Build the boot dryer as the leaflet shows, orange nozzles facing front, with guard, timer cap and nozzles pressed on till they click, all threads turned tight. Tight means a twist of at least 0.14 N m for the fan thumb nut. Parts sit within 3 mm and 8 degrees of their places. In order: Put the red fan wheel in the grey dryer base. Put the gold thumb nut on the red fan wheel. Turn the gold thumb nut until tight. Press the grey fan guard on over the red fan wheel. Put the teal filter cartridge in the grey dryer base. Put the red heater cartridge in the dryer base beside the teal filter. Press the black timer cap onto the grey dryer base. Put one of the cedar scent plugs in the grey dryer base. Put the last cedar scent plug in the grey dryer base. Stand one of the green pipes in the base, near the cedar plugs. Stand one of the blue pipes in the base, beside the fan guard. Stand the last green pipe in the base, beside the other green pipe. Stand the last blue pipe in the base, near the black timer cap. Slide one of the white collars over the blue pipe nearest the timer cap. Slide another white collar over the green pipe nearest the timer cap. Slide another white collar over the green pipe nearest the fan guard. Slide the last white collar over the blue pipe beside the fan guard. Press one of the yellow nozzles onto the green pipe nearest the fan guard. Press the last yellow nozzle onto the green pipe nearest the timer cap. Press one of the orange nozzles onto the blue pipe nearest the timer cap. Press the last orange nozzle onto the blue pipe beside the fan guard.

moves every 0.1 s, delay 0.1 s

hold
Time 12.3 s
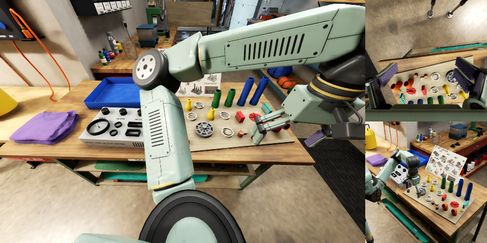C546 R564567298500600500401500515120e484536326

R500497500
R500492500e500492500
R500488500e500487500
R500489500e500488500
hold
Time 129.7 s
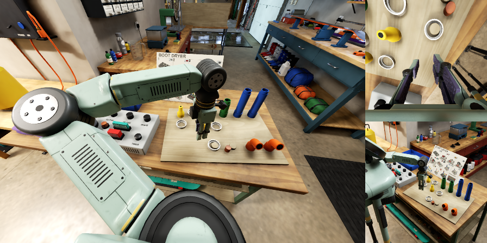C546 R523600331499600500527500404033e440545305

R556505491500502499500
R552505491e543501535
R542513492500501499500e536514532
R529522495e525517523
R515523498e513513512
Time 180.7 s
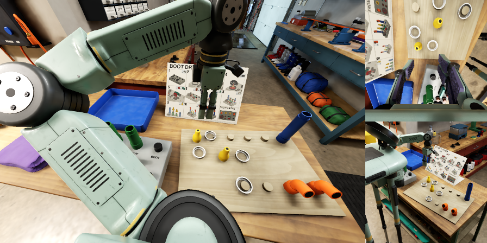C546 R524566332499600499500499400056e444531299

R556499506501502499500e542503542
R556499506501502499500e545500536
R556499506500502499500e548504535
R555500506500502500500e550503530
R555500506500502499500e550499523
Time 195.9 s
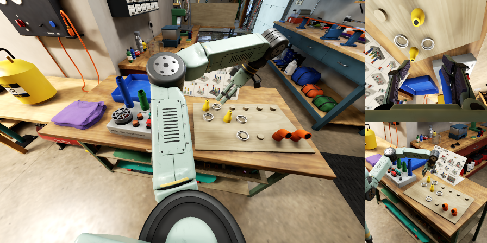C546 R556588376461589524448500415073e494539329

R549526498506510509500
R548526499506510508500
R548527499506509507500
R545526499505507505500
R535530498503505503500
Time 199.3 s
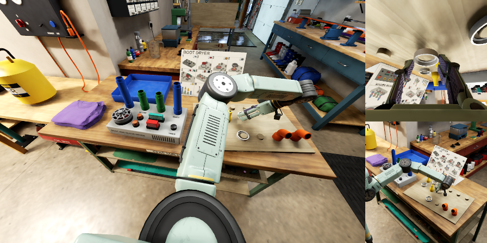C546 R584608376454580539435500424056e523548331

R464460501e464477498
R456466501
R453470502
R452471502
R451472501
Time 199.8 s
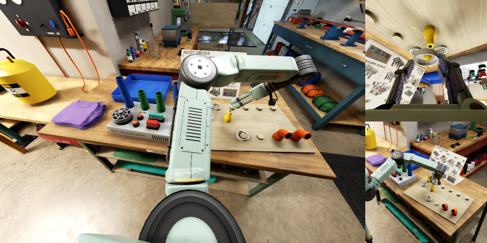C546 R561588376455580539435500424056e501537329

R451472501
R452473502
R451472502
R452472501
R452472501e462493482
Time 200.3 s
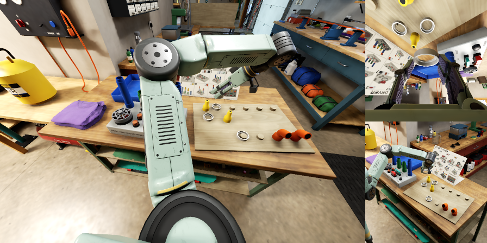C546 R537574377455580539435500424056e479527319

R452473502e463499484
R450474502e463499482
R450475502e466497479
R450477501e467498477
R450482502
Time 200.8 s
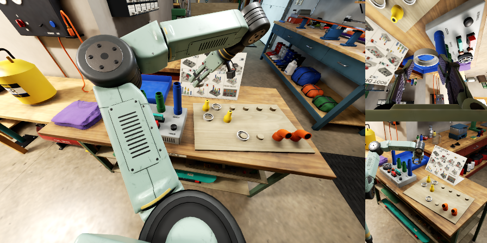C546 R509559378455580539435500424056e460526309

R453489502
R465497501
R479505500
R491507500
R497505500
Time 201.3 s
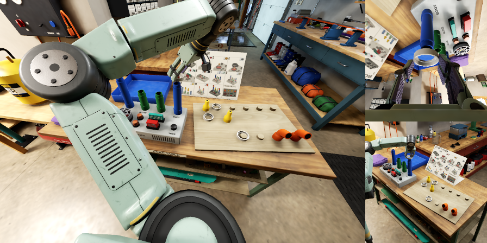C546 R494558378454580539435500424056e450528302

hold
hold
R502507499502500503500
R503514498504500506500
R504516498505500507500
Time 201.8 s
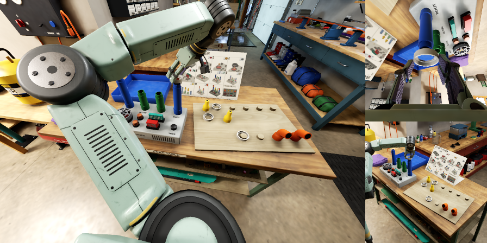C546 R494560378452578541435499424056e450528302

R503513498505500506500
R501510499
R500508500
R499505501500500500500
R498502502
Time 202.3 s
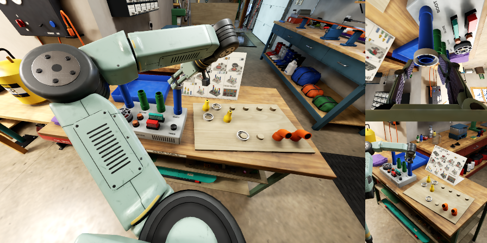C546 R495566377447572545435499424056e450528302

R498501502499500499500
R498503501498500498500
R499504500497500496500
R500504500497500496500
R500502500498500497500
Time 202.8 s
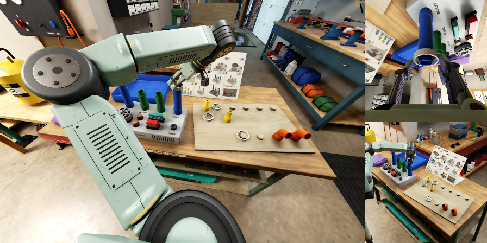C546 R494568378450575542435499424056e449530303

hold
hold
R500507500498500498500
R499516501497500497500
R499527501
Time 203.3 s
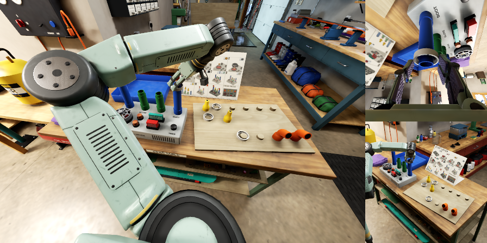C546 R494570378452578540435499424056e448532304

R500534501499500498500
R500538500
R499540501e493519507
R500539500e495519508
R500536500e496517507
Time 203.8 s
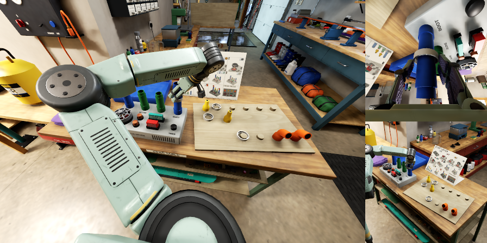C546 R493590378454580539435499424056e445540307

R500529500
R500519500
R500509500
hold
hold
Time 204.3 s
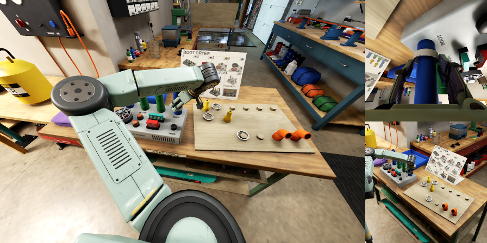C546 R493599378454580539435500424056e444544308

hold
R499501500499500500517
hold
R500500501
hold
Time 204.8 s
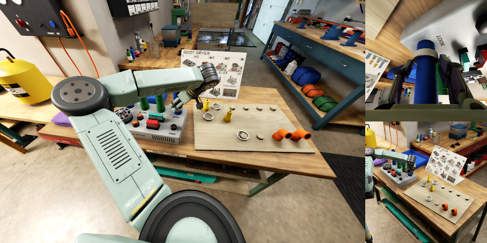C546 R493599378454580538435499424067e444544308

hold
hold
R503497497
R507493493501501500500
R516487486
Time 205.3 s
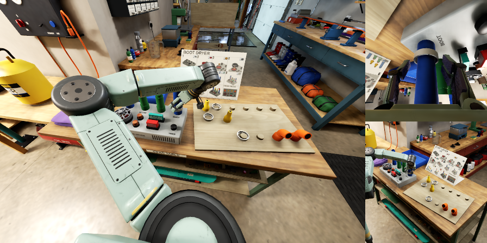C546 R495597376454580540434500425073e444543308

R524479479
R533478475499500499500
R541484474498500498500
R547495477496501495500
R552506481493502492500
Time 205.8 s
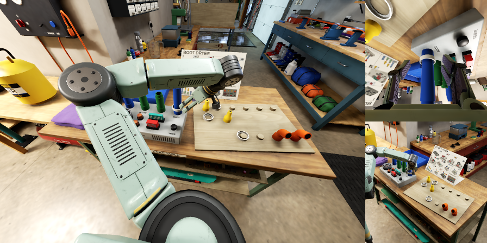C546 R516590364459583537433500426073e453538313

R553514484490502490500e526515526
R554516485488502488500
R556516484488502487500
R555515483488502487500
R555515483487503487500
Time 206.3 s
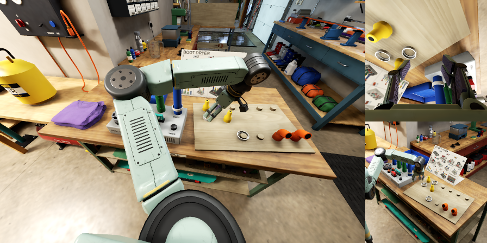C546 R545598355479596519431499428073e468546325

R554515484487503487500
R554514485488502487500
R554514484490502488500
R550518485492502491500
R539524489495501494500
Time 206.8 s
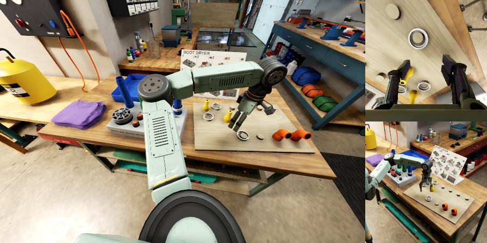C546 R570605348497600502428500431073e483556334

R523526494497500497500
R510523497
R502515499
R500506500
hold
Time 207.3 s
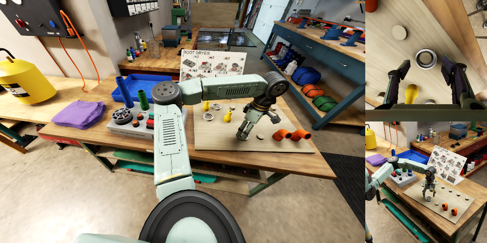C546 R576615346500600500428499431073e487561336

hold
hold
R500507500
R500514500
R500518500
R500515500
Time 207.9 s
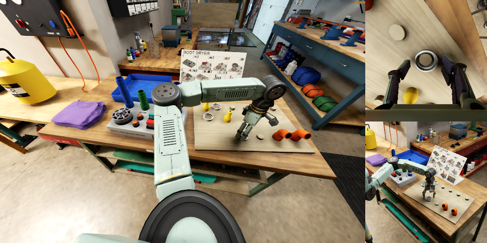C546 R576620346500600500428500431073e487563336

R500509499
R500503500
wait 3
R500500500500500500480
hold
hold
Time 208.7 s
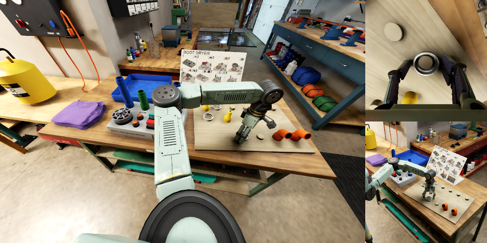C546 R576622346500600500428500431071e487565336

hold
hold
hold
R500498500
R500492500
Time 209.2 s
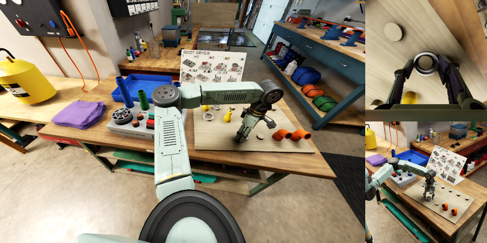C546 R576621346500600500428500431056e487565336

R499482500
R493469501
R485460503
R472459507
R461464509500500500500e468489489
